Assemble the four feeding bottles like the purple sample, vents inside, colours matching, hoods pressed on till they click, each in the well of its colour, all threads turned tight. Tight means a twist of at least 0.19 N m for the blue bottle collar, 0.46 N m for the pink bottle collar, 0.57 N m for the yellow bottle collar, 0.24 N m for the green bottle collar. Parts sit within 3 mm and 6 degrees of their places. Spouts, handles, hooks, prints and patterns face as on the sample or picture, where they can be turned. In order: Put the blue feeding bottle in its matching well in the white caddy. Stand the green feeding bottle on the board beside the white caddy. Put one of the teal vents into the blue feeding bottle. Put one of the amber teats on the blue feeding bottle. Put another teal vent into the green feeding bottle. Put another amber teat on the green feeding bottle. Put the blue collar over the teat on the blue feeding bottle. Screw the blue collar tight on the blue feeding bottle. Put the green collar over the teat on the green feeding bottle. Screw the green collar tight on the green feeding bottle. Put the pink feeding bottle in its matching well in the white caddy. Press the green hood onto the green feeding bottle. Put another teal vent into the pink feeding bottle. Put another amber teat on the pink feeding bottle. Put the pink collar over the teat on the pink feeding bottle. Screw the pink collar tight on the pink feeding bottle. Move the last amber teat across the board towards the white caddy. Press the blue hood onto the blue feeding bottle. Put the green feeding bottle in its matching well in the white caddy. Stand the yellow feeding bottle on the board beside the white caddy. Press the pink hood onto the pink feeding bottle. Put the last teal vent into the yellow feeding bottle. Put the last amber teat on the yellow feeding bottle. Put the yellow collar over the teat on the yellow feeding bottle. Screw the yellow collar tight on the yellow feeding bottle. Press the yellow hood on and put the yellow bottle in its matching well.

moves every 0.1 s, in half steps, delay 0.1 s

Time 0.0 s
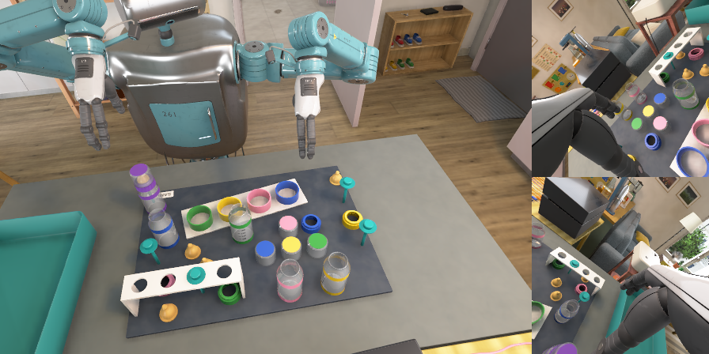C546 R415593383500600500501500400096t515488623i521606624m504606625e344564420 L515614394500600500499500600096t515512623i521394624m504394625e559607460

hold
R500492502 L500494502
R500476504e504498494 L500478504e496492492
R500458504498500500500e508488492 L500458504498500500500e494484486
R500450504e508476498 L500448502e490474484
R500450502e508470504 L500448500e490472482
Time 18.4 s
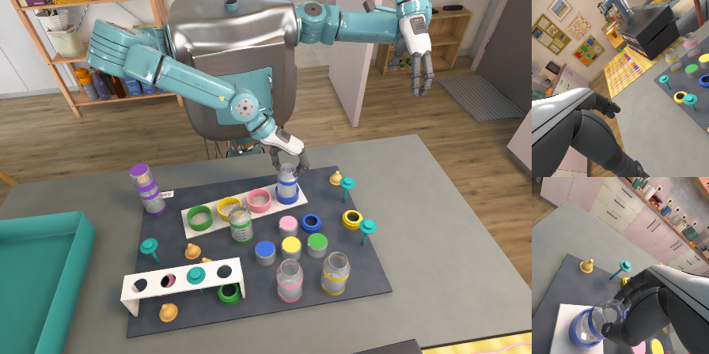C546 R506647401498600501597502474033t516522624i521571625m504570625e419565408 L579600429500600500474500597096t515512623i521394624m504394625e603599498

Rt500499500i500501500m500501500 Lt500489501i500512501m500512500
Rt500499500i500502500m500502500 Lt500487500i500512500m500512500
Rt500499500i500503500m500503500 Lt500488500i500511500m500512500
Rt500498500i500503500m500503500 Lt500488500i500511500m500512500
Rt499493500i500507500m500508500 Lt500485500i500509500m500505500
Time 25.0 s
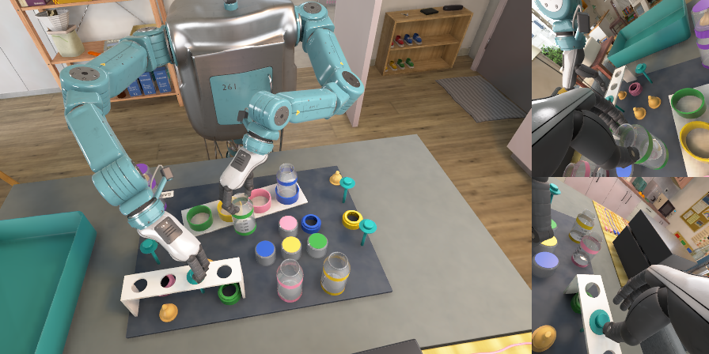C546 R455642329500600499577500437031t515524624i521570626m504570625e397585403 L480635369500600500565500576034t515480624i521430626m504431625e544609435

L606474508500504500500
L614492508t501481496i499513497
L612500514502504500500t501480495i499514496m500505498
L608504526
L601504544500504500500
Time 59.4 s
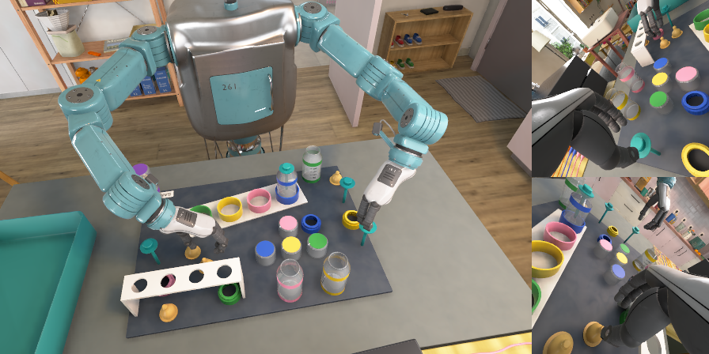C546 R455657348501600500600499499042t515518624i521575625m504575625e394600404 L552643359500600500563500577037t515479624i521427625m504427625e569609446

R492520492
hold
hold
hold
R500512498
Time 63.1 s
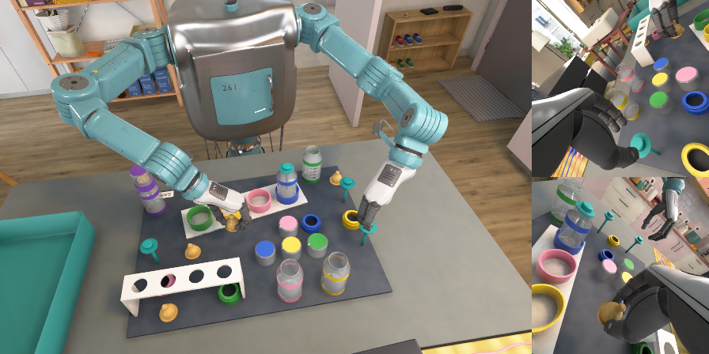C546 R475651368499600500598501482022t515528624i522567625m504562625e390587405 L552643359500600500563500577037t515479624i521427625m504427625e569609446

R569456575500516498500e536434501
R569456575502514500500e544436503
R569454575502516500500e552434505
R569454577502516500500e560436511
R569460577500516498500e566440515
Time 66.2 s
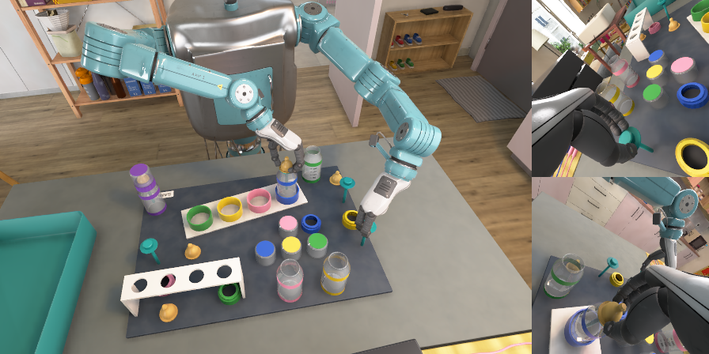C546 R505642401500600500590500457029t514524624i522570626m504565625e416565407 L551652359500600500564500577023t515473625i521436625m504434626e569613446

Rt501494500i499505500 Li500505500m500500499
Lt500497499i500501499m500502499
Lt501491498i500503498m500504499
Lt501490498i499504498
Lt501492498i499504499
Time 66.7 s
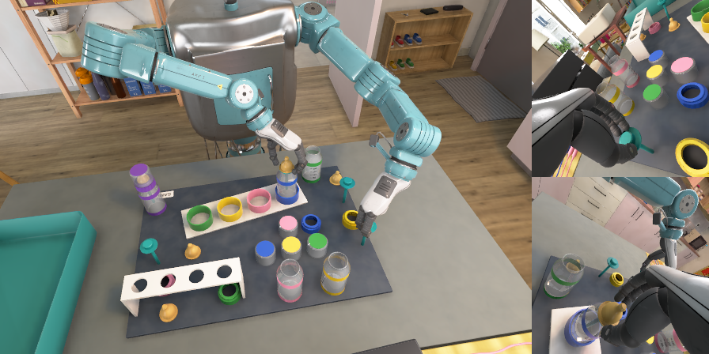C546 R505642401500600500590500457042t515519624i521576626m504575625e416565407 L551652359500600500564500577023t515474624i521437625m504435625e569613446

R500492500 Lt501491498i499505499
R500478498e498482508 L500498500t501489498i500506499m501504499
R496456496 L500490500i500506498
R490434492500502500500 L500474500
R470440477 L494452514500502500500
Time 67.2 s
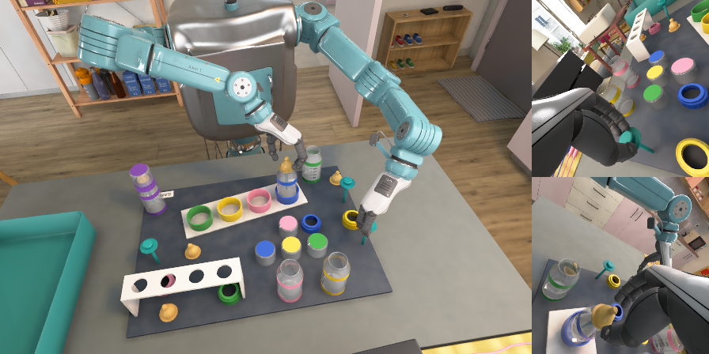C546 R504634400500600500590500457042t515519624i521576626m504575625e414560409 L551650359500600500563500577022t515473624i521437625m504435626e569612446

R441470457500502500500 L483430536500504500500t501489497
R423504443500504500500e426516497 L473426560500504500500i499507498m500505498
R417528439e428524497 L463436579500504500500t501488497
R419536441e434532497 L458452593502504500500t501486496i499508497m500506498
R419540441500502502500e436536499 L456458599502504500500e547502551
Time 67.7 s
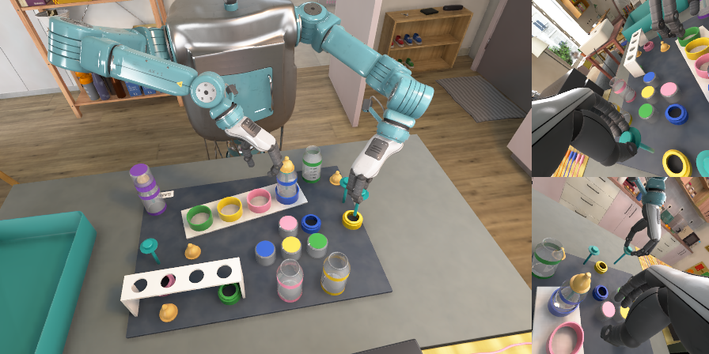C546 R486634387500600500589500455042t515519624i521576626m504575625e396564410 L544633376501600499566500575022t515473624i521437625m504435625e580612455

R419540439e438538501 L454462601502504502500e543500547
R421540441500504500500e442536505 L454462601502504502500
R421540441 L456464601502504502500
R421538441 L454462601502504502500
R421540441500502502500 L454468601502506500500
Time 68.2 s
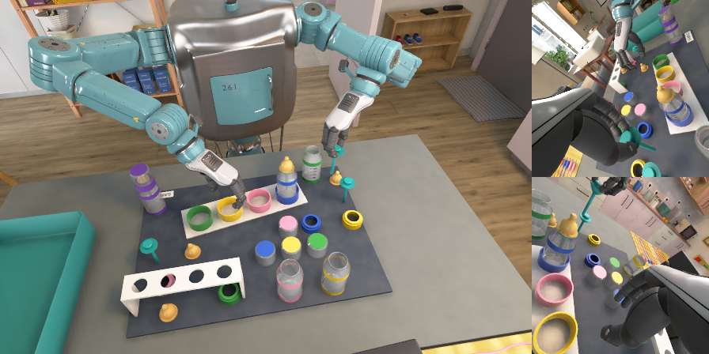C546 R464644371500600500588500453042t515519624i521576626m504575625e380575411 L533623402500600499568501573021t515472624i521437625m504436625e589611466

R421540441500504502500 L454472599502506500500
R423544443e468536509 L463486583
R429548447498502500500 L475504554502502502500
R445546457498502500500 L486514528
R468540473 L494508510502502502500
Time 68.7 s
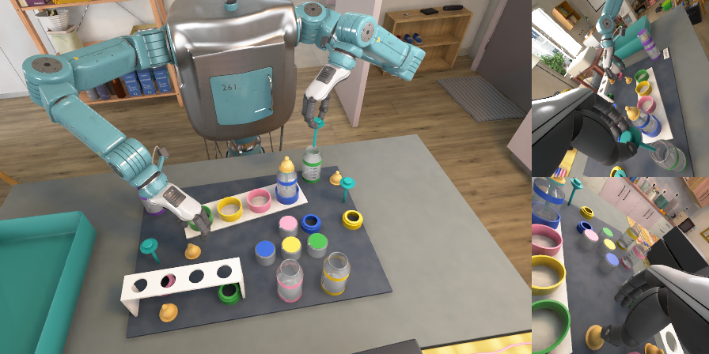C546 R445656358500600500587500451042t515519624i521576626m504575625e373585413 L525621420500600499570500571021t515472624i521437625m504436625e593611471

R486526488
L500500500
R498502500
hold
R500500500
R502502500 L500502498
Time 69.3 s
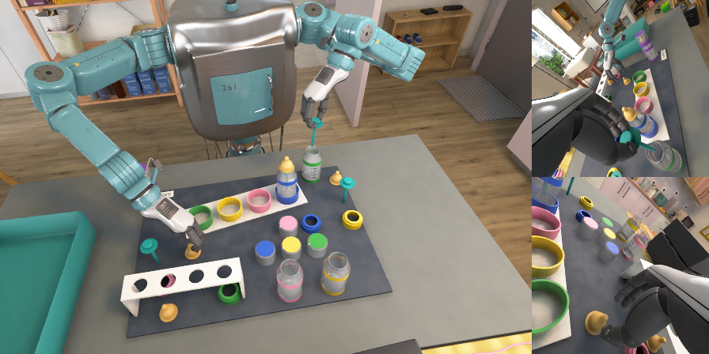C546 R443660357500600500587500451042t515519624i521576626m504575625e372588413 L525621420500600500571500571021t515472624i521437625m504436625e593611471

R502514500 L502516498
R502528500 L502536498
R502542500 L502562498
R502550500 L500580498
R500546500e510516494 L500578498
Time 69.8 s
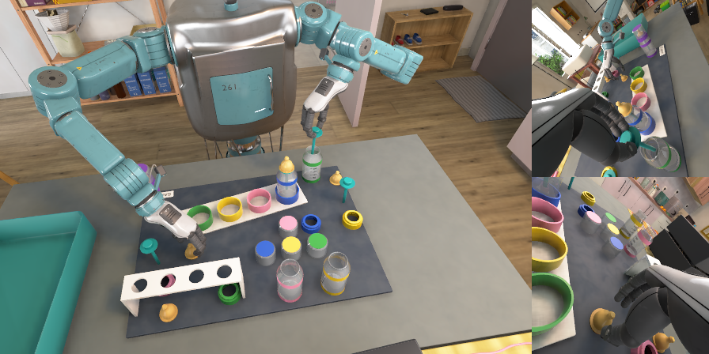C546 R444668356500600500587500451042t515519624i521576626m504575625e374592412 L525633420500600500571500571021t515472624i521437625m504436625e593617476

R500530500 L502566500
R500514500 L500548500
L500532500
L500516500
L500506502500500498500
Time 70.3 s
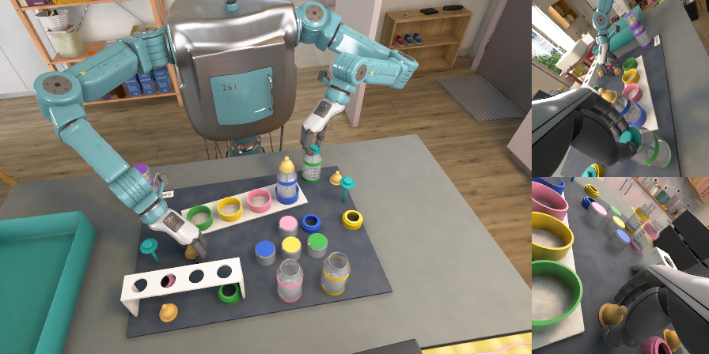C546 R444672356500600500587500451042t515519624i521576626m504575625e375593411 L525644419500600500571500571021t515472624i521437625m504436625e593622480

hold
hold
hold
Rt500506500i500495500m500495500 Lt501490498i500506499m501503499
Lt500502500i500494501m500493500
Rt500506500i500494500m500495500 Lt500515500i500482501m500482500
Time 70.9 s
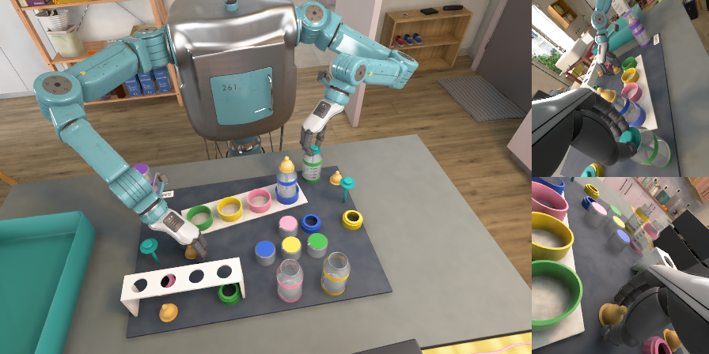C546 R444672356500600500587500451035t515522624i521572626m504572625e375593411 L525644420500600500571500570021t516472624i521437625m504435626e593622480

Rt500505500i500494500m500495500 Lt499521500i500478500m500480500
Rt500504500i500494500m500495500 Lt499521500i500478499
Rt500504500i500494500m500495500 Lt500510500i500485499
Rt500499500i500500499m500495500 Li500491499
Rm500495500 Li500501500m500499500
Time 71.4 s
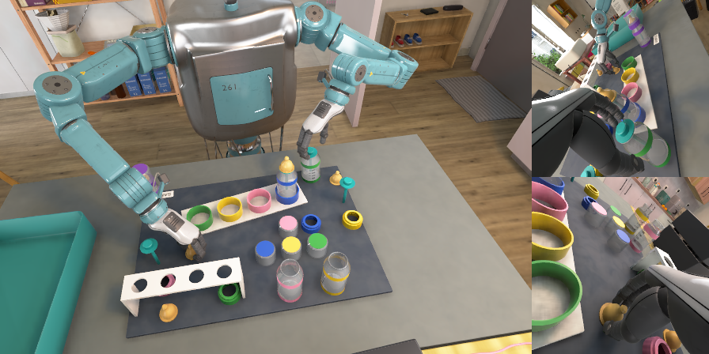C546 R444672356500600500587500451026t515525625i521567626m504565625e375593411 L525645420500600500571500571066t515493624i521409625m504415626e593622480

Rt500503499i500497499m500500499 Li500504500
Rt501510498i500493499m500500499 Li500505501
Rt501513497i500491499m500499499
Rt501510498i500494499
R500492500t501508499 L500492498i500501500
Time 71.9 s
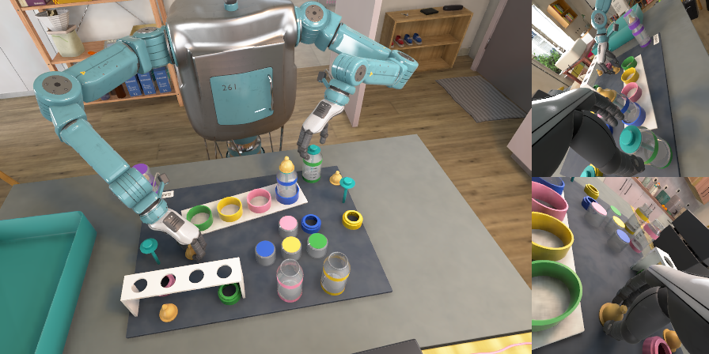C546 R444672356500600500587500451024t515526624i521566626m504565625e375593411 L525645420501600500571500571064t515493624i521414626m504414626e593622480

R500478500500502500500t501509498i499493498 L500478498
R502452506500504500500t501510498i499492498m500497499 L502462488500490500500
R506426518502508500500 L503448470500478500500
R515418540500510500500m500498499 L505444448500468500500
R523430566500510500500t501511497e474458522 L507446432500464500500
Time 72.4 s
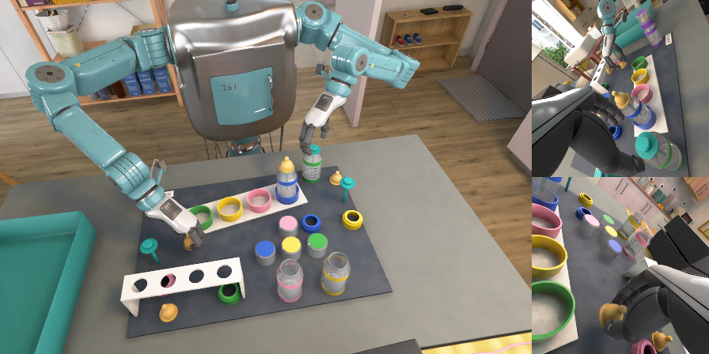C546 R445658360500600500585500447024t515526625i521566626m504564625e372585414 L526634414500600500561500579064t515493624i521415626m504414626e591618473

R530450587500510500500t501512497i500491498m500497499 L509450420500464500500
R534466597502512500500t501514496i500490497 L509452414498464500500
R536476601502512500500i499489497 L509454414498464500500
R538482603502510500500t502514497i499489497 L509456416498464500500
R540482601500510498500 L509466422498464498500
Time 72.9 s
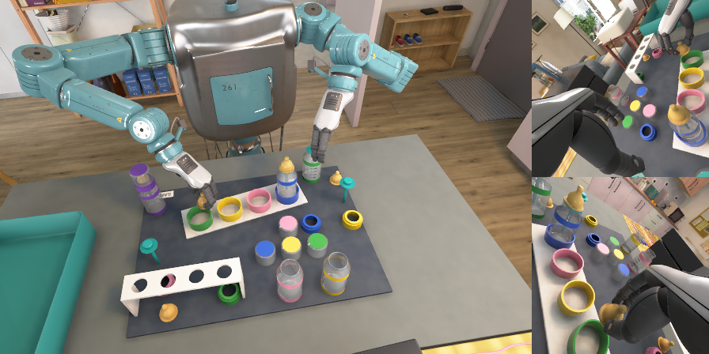C546 R454649385499600500579500439023t514527624i521566626m504564625e368579417 L528622392500600501532500595064t515493624i521415626m504414626e582610457

R540482601502510498500e524484490 L507478430498464498500
R548480597502510500500 L505492448498470500500
R560478589502512500500 L503506470500480500500
R575478577502512500500 L504512486500488500500
R587478562502512500500 Le502498502
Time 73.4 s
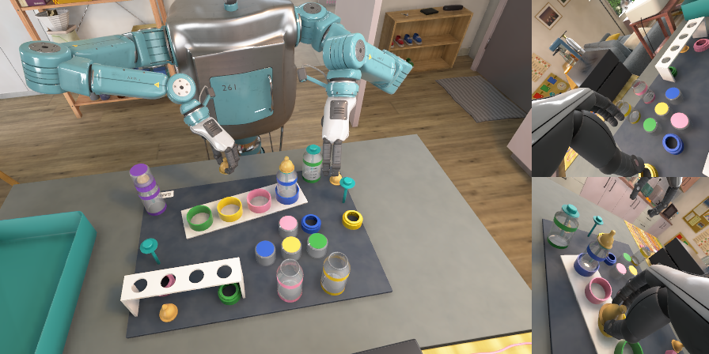C546 R469643409500600500573500431023t515527625i521566626m504564625e382574411 L529620380500600501509499600064t515493624i521415626m504414626e576607450

R597480548502510500500
R603480534500510498500e630474484
R606480522500510498500e626478496
R608480514500510498500e618482506
R608482512500510500500
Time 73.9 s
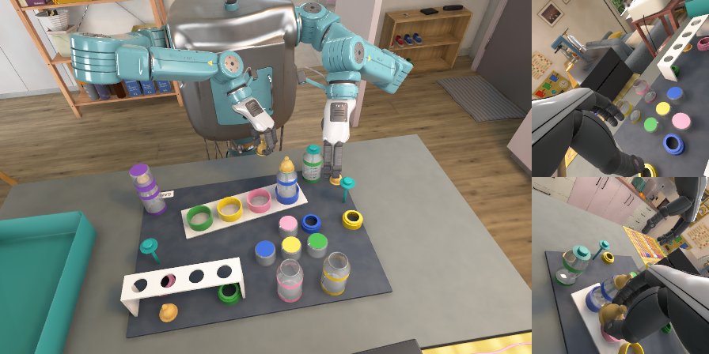C546 R496638417500600500566500425023t515527625i521566626m504564625e416567406 L529620380500600500509500600064t515493624i521415626m504414626e576607450

R606482512500510500500
R606484512500510498500t502511497i499490497m500498499
R604492512500510498500t502513497i499489497m500497499
R586504511500508498500e580542517 Le500498500
R554516505498506500500e554556505
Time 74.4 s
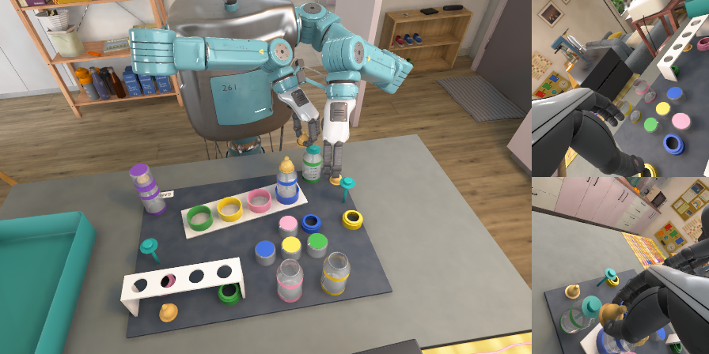C546 R523636420499600501559501419023t515527625i521566626m504564625e442571411 L529620380500600500509500600064t515493624i521415626m504414626e576607450

R524518502498504498500e524544498
R508510500500502498500t502512497i500490497m501498500e508522498
Rt502510498i500492498m501499500
hold
hold
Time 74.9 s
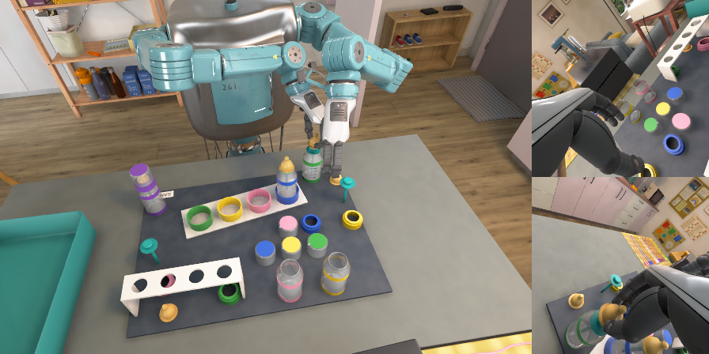C546 R526638420500600500557500418024t515526625i522566626m505564625e445577411 L529620380500600500509500600064t515493624i521415626m504414626e576606450

hold
hold
R498512502e500522494
R496524504e498536490
R496528502e502540492
R498522500e500534494
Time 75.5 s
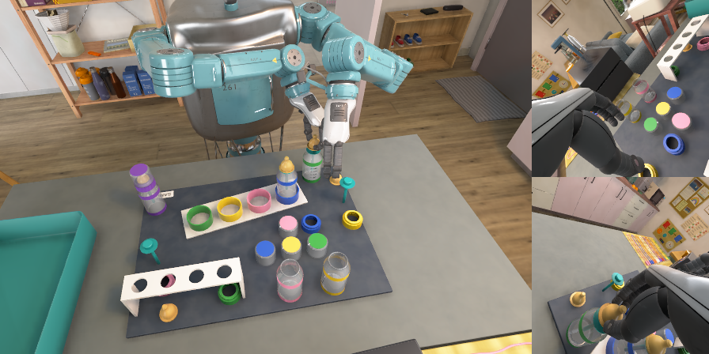C546 R525641420500600500557500418024t515526625i522566626m505564625e445583410 L529621380500600500509500600064t515493624i521415626m504414626e576607450

R500514502
R500504500
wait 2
R500502500t502512497i499490497
Rt502513497m500498499
Rt502514496i499489496
hold
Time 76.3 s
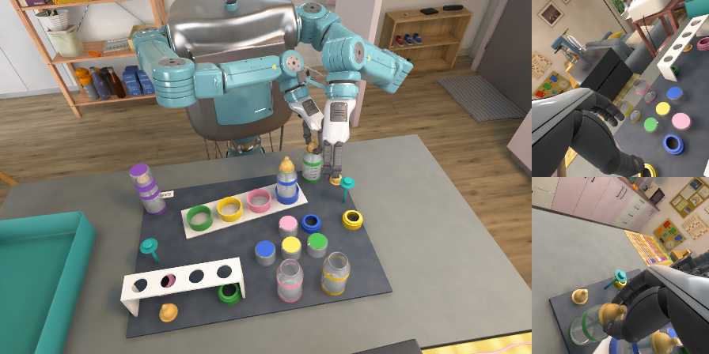C546 R525643420500600500557500418023t515527624i521565625m504564625e445585409 L529620380500600500509500600064t515493624i521415626m504414626e576607450

Ri499489497
Rt502512498i499490498
Rt501510498i499492498m500499500
Rt501511498i499490498
Rt502513497i499489497m500498500
Rt502514496 Le510480506
Le520456512
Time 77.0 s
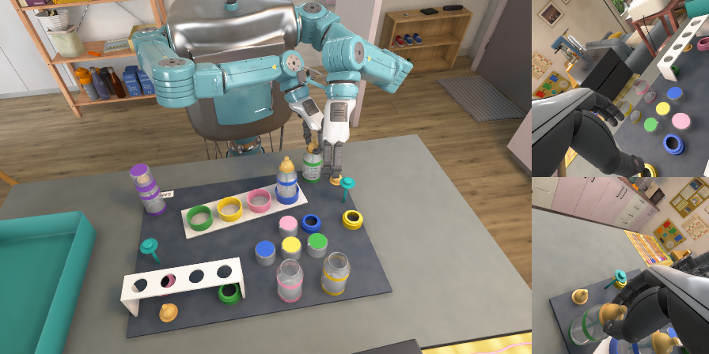C546 R525643420500600500557500418023t515526625i521566626m504564625e445585409 L529621380500600500509500600064t515493624i521415626m504414626e577605451

Rm500498499 L500500500e524442516
Le520440514
Le516440514
Le512440516
Le508440516
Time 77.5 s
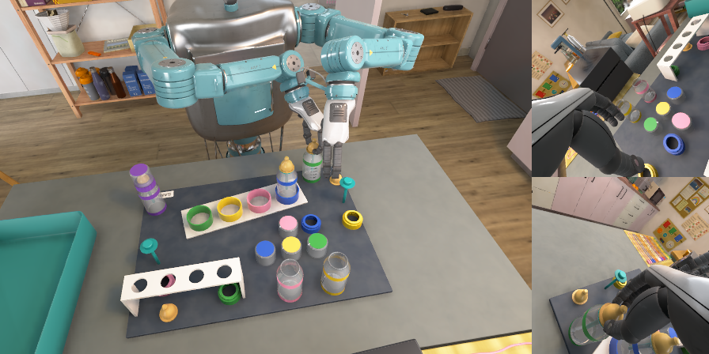C546 R525643420500600500557500418023t515527624i521566626m504564625e445585409 L529621380500600500509500600064t515493624i521415626m504414626e582590454

Le504438516
Rt501509498i500491497m500499500 Le500442514
Rt501511498i500490497 Le496440514
Rt501512498
Rt502514497i499489497m500498499 Le498478506
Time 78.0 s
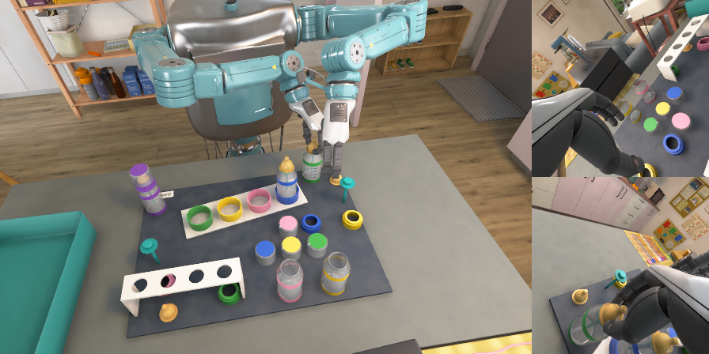C546 R525643420500600500557500418024t515526625i521565625m504564625e445585409 L529620380500600500509500600064t515493624i521415626m504414626e582576458

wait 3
Rt501508499i500494499m500499500
Rt500501500i500499500m500499500
Rt500499500i500501500m500501500
Rt500498500i500501500m500502500
Rt500498500i500502500m500503500
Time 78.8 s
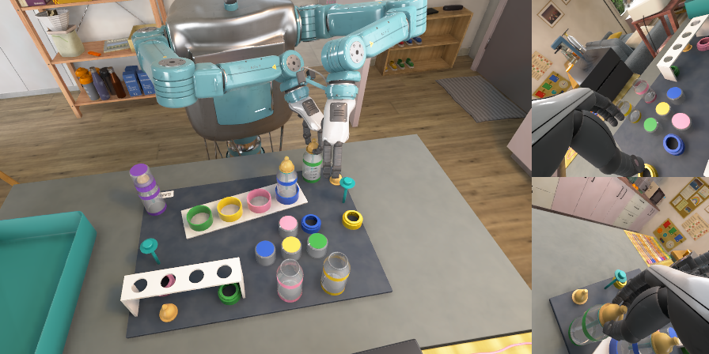C546 R525643420500600500557500418027t515524625i521567626m504565625e445585409 L529621380500600500509500600064t515493624i521415626m504414626e581574458

Rt500498500i500503500m500503500
Rt500493500i500508500m500508500
Rt500489500i500512500m500513500
Rt500485499i500516499m500517500
Rt500483499i500517499m500518500
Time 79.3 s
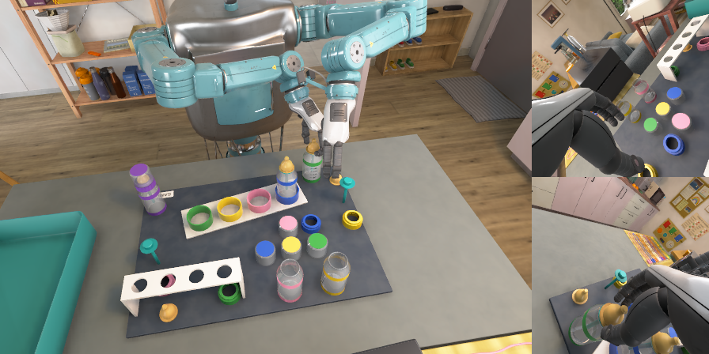C546 R525643420500600500557500418050t515514625i521579626m504579625e445585409 L529621380500600500509500600064t515493624i521415626m504414626e581574458

Rt501487500i500513500m500514500
Ri500508500
hold
Rt500499500
R500494500
R500478500e498506498
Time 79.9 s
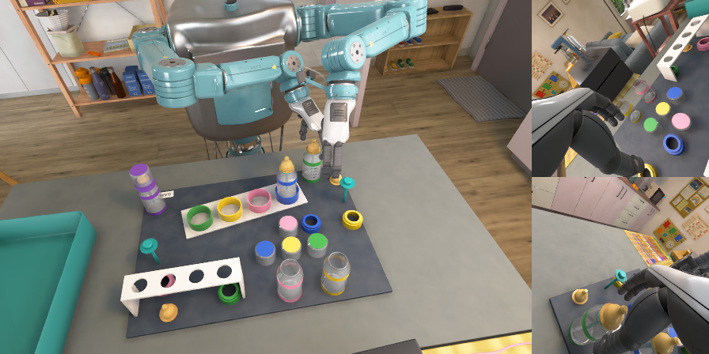C546 R525643420500600500557500418077t515501625i521593625m504593625e445585409 L529621380500600500509500600064t515493624i521415626m504414626e581574458

R496456498e494504496
R486432494
R466426485
R436442473
R411468462
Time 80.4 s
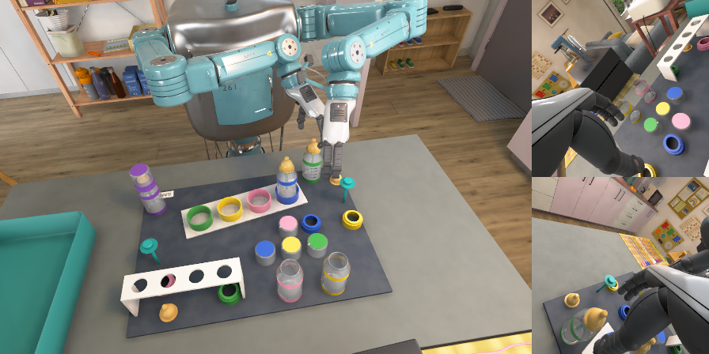C546 R520629418500600500557500418077t515501625i521593625m504593625e437581407 L529620380500600500509500600064t515493624i521415626m504414626e581574458

R401488456
R399498456e392502480 L500504500500498500500
R399502458e388502488 L498512498500492500500
R399504458 L496526496500482500500
R399504456 L492542494500472500500
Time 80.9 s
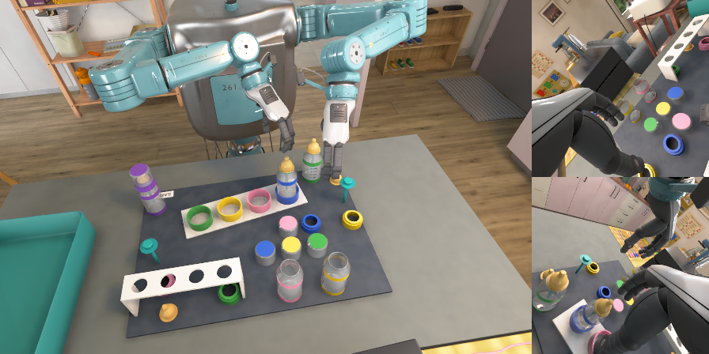C546 R494627408500600500557500418077t515501625i521593625m504593625e407582402 L528622380500600500505500600064t515493624i521415626m504414626e581575457

R399504456 L490554492500464500500
R399504456 L488558492500460498500
R399508458e387514534 L490558492500460498500
R403512458e395514542 L490558492500460500500
R421520465e415516539 L490560492500460500500
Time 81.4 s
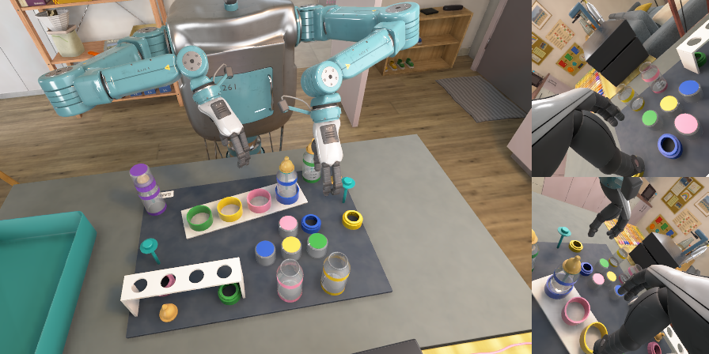C546 R468628397500600500557500418077t515501625i521593625m504593625e378587410 L526636378500600500472500596064t515493624i521415626m504414626e573580449

R450526479 L490560492498460500500
R476524490 L490560492498460500500
R492512496 L490558492500460500500
L490558492500460500500e451530469
L490558492500462500500
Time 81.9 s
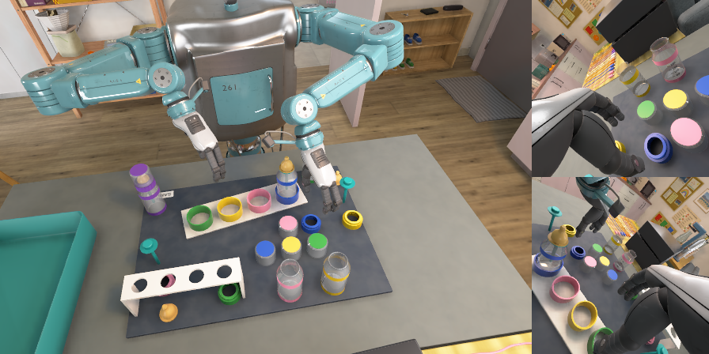C546 R458633393500600500557500418077t515501625i521593625m504593625e370590414 L523652376500600500440500580064t515493624i521415626m504414626e562588440

L490550494500466500500
L494538494500474500500
L496522496500486498500
R500500500498500500500 L498510500500494498500
hold
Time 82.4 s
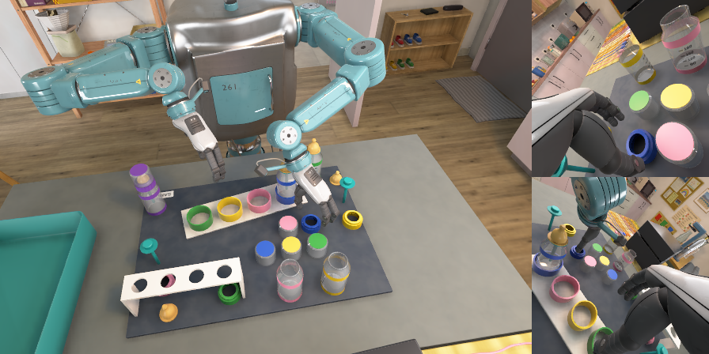C546 R458633393500600500557500418077t515501625i521593625m504593625e370589414 L521662375501600500423500564064t515493624i521415626m504414626e555594437

hold
L500510500500502502500
R500500500 L500524500
L500538500
L500544500
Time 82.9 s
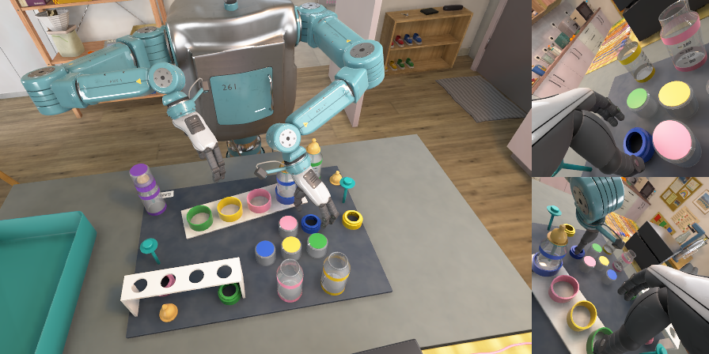C546 R458633393500600500557500418077t515501625i521593625m504593625e370590414 L521665375500600500423500564064t515493624i521415626m504414626e555596437

L500538500
L500526500e494508498
L500512500
hold
hold
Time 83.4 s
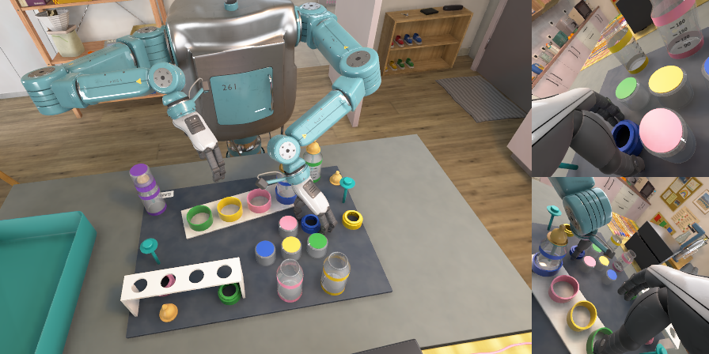C546 R458633393500600500557500418077t515501625i521593625m504593625e370589414 L521672375500600500423500564064t515493624i521415626m504414626e553599436

Lt500498500i500502500m500503500
Lt500495500i500504500m500505500
Li500504500m500505500
Lt500495500i500504500m500505500
Lt500496500i500505500m500505500
Lt500496500i500505500m500506500
Lt500496500i500505500m500506500
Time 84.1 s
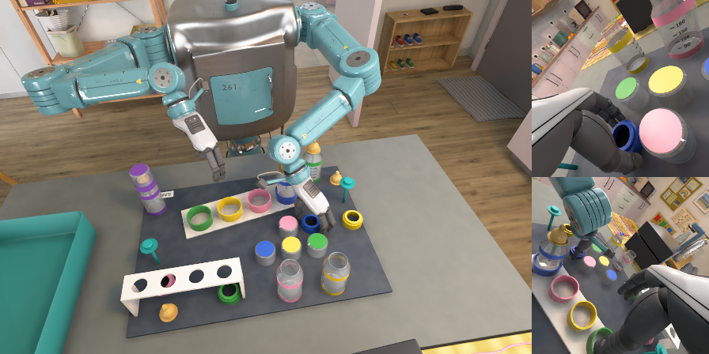C546 R458633393500600500557500418077t515501625i521593625m504593625e370590414 L521672375500600500423500564050t516487625i521421626m504422626e553599437

Lt500501500i500506500m500502500
Li500506500m500500499
Lt500490499i500505499m500504499
Lt502471494i499515496m500510497
Lt504455486i499525492m500515496
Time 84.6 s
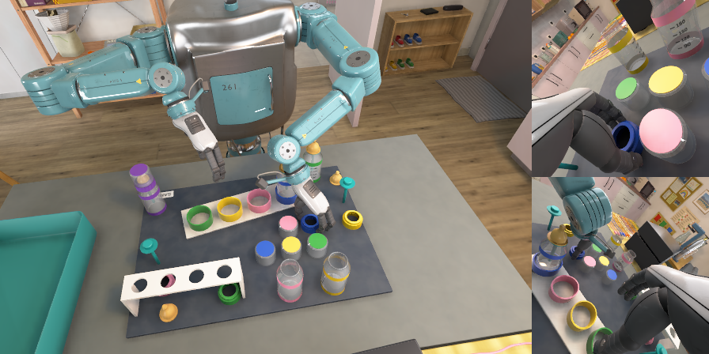C546 R458633393500600500557500418077t515501625i521593625m504593625e370590414 L521672375500600500423500564045t515485624i521426625m504425625e554599437

R502500500 Lt504453483i499528491m501516495
R508502502502504496500 Lt504453483i499530490m501518495
R516504504504506490500 L500498500
R528510506508510482500 L500484500500502500500m501518494
R540514507510514474500 L500462500500504500500t504454482
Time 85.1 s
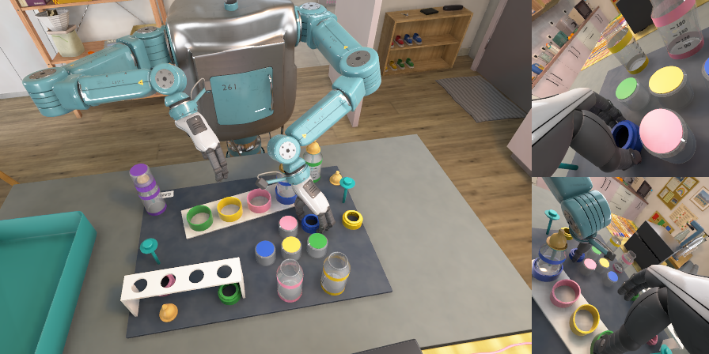C546 R462634393507600502554498416077t515501625i521593625m504593625e371591413 L521671375500600500423500564043t515484624i520426625m504426625e554598437

R548516509511518470500 L500430500500512500500
R550516509511518468500 L500404500500522500500
R550516509511518468500 L498388506500528500500e534430519
R550518511511518468500 L492386514500530500500e532428523
R552518511511518468500 L479396532500530500500e528436526
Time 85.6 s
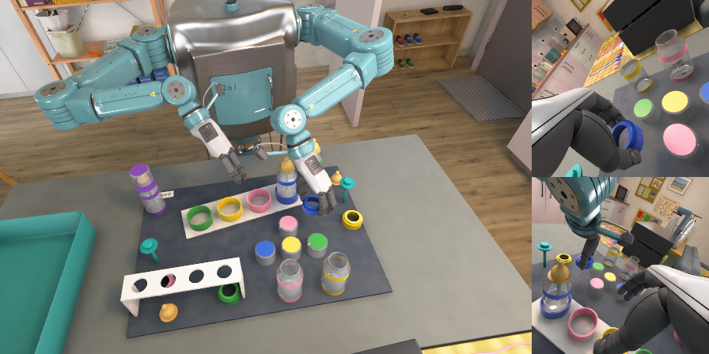C546 R476638396535593509538494408077t515501625i521593625m504593625e376600411 L520647376500600500437500578043t516484624i520426625m504426625e561584440

R550518511511518468500 L469406553500530500500e524446526
R550518511511518468500 L459420569502530500500e520450526
R550520509511518468500 L451436577502530500500
R548522509511518468500 L449462579502532500500
R546524509511518468500 L455486575500532500500
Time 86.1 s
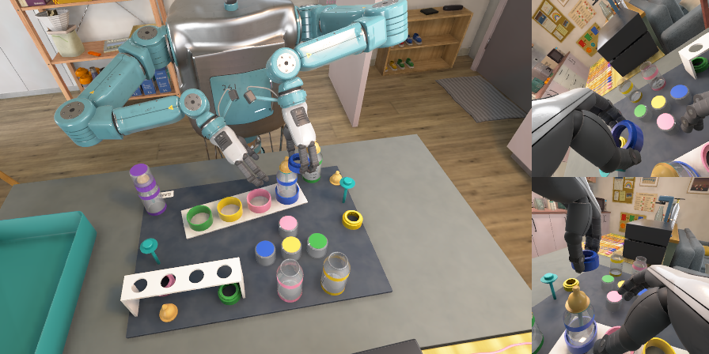C546 R490643398562578510521496402077t515501625i521593625m504593625e382613410 L510628393500600499461501592043t516484624i520426625m504426625e567572447

R540528509511518468500e524562512 L471512551502526500500
R534534507511518468500e518566518 L484526522502518502500
R528540506509514466500e506570528 L494524506
R526542504507510464500e499572538
R528540504503504462500
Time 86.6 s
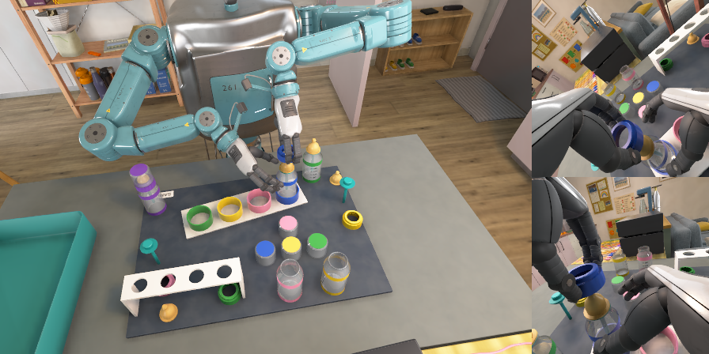C546 R500651400583555506507500400077t515501625i521593625m504593625e386630415 L506631400500600500474500597043t516484624i520426625m504426625e569574447

R532536503503502462500
R534534501503500464500
R534530501501500466500
R538528503501500470500
R540526505502500476500e537568561
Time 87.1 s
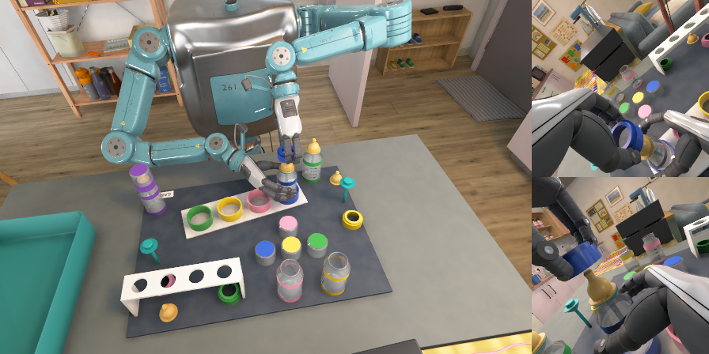C546 R509658400596526507507500400077t515501625i521593625m504593625e390649428 L506631400499600500474500597043t516484624i520426625m504426625e569574448

R538522503502500482500e539562561
R530516503500502486500e537550553
R518508502500502492500e523528534
Re508510514
hold
